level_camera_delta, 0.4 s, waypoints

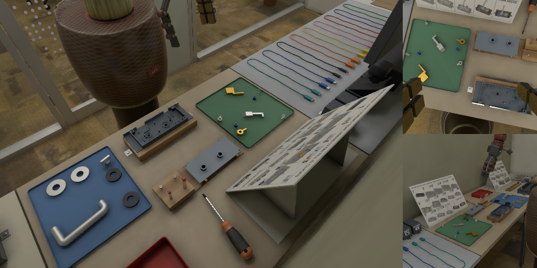R -24 327 605, 26 95 -18, -58 0 -82, 132. Base. Camera 1479, -1 77 63, 100 1 0

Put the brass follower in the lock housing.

R500522500500500500501 B500500500
